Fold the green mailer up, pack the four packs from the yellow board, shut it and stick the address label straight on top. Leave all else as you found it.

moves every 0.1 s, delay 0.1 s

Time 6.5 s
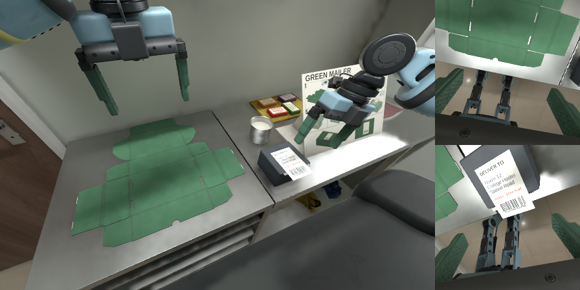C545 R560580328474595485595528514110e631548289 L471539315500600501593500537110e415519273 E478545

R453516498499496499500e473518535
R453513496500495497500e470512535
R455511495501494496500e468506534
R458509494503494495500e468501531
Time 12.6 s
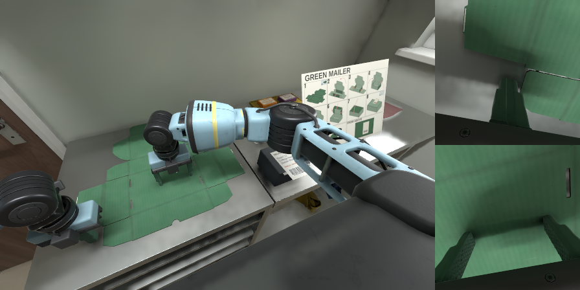C545 R464620331500600500593500538090e540560326 L419622285500600500593500538000e366554231 E478545

L510503506e505498511
L508503506
L506502504500500498500
L505494504503500492500
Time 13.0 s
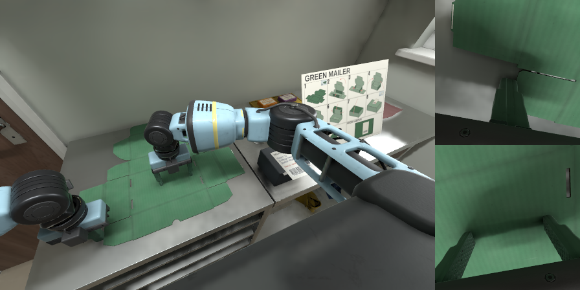C545 R464621332500600500593500538090e541561326 L421622286499600500592501538000e368553234 E478545

L506486505506500486500
L508481506507501483500
L510480507507500483500
L515481509505500488500
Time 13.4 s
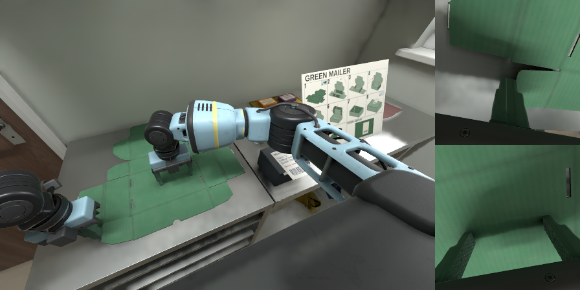C545 R464621332500600500592500538090e541561326 L423616287517598506591482538000e365553226 E478545

L519483510503500494500
L523487512501501500500
L525493513499500504500
L526500514497500507500
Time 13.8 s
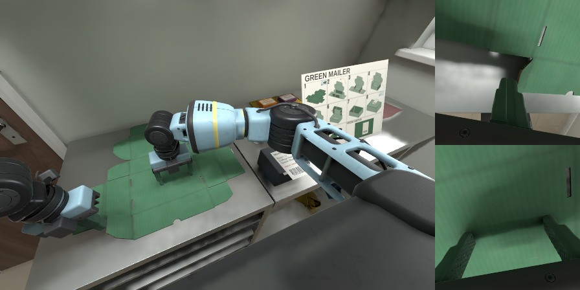C545 R464621332500600501592500538090e541561326 L430609290522597509590476537000e365551227 E478545

L523499512497500508500e518493538
L526503513499500503500
L530509514501500497500
L529517513503500493500
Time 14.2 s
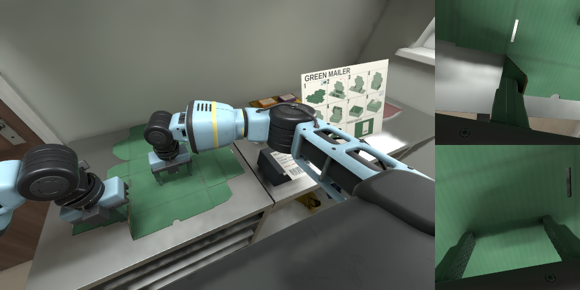C545 R464621332500600500592500538090e540561325 L441610295515599506591484538000e372550242 E478545

L524523511504500491500
L516523508503500492500
L510519505502500495500
L505511503
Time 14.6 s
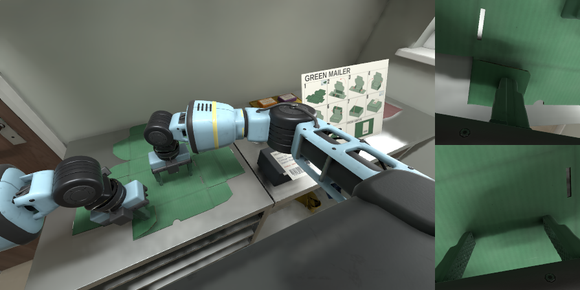C545 R464621331500600500592500538090e540560325 L451618298526596511589472537000e375558246 E478545

L499502501500500500500
L487488496497501505500
L471473489494501512500e493473498
Re501503500 L460474485494500516500e492470494
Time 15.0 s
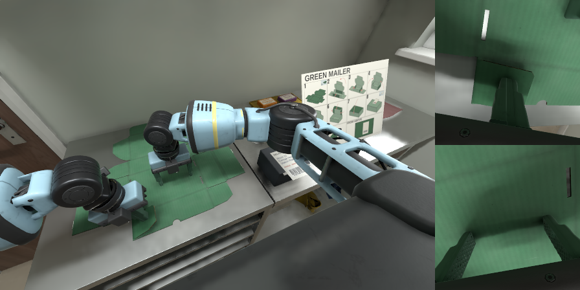C545 R464621331500600500592500538090e540560325 L445613296518598507591480537000e374554245 E478545

L454486484493500516500e491478489
L450496491494500512500
L448503500496500507500
L446505507
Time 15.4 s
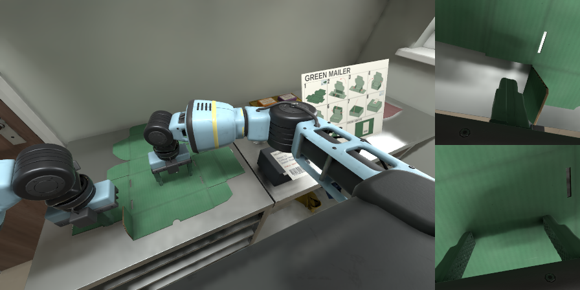C545 R464621331500600500592500538090e540560326 L428610292502600501593498538000e371548241 E478545

L446506511
L447508513
L448511514e494500486
L449516515e497501492
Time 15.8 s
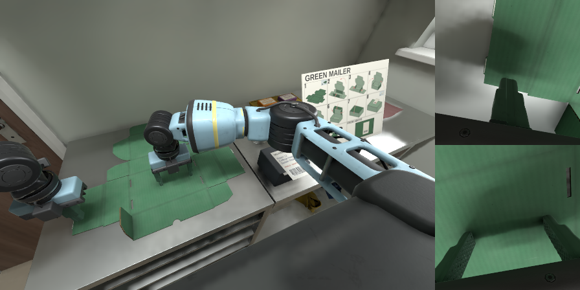C545 R464621331500600500592500538090e540560326 L402614297500600500593500537000e366548230 E478545

L454518515
L472512510
L491505505
hold
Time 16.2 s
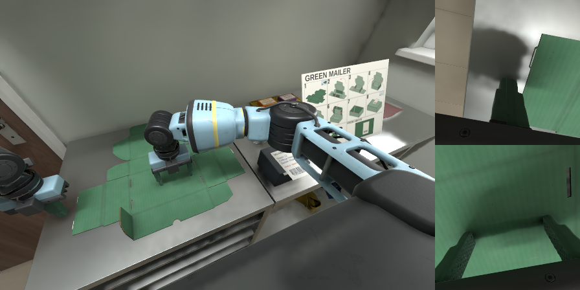C545 R464621331500600500592500538090e540560326 L389618301500600500593500537000e366550229 E478545

hold
hold
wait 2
L499502502
hold
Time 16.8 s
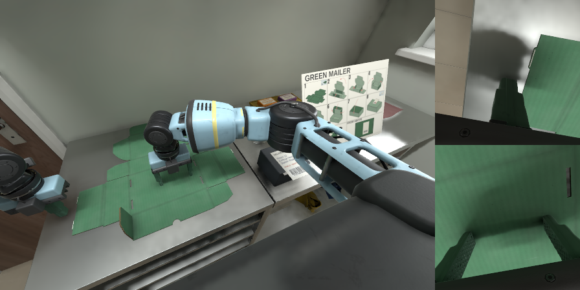C545 R464621331500600500592500538090e540560326 L389619301500600500593500538000e366550229 E478545

hold
hold
L504508502500499500500
L508514502
L510512504
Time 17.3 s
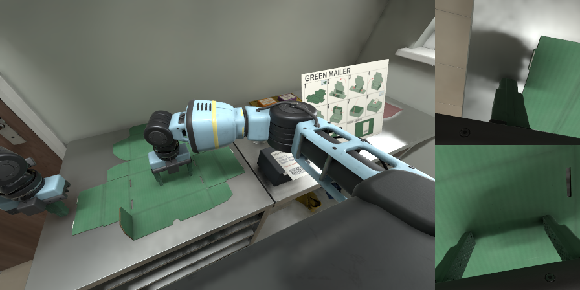C545 R464621331500600500592500538090e540560326 L390620302500600500592500538000e366551230 E478545

L510504506
L510504505
L506503504500500498500
L504498503502500493500
